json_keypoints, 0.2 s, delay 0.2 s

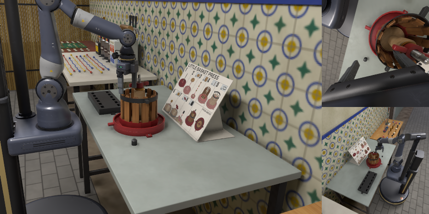R 377 -85 216, 0 0 -100, 76 65 0, 100. Base. Camera -17 -1335 587, 38 86 -33, 92 -40 3
{"arm": {"points": [376.6, -84.7, 336.5, 331.2, -124.1, 216.5, 422.2, -45.5, 216.5]}, "base": [0.0, 0.0, 0.000]}

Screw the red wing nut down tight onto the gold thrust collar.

{"arm": {"points": [378.2, -22.5, 335.0, 336.6, -65.8, 215.0, 420.5, 20.3, 215.0]}, "base": [0.0, 0.1, 0.000]}
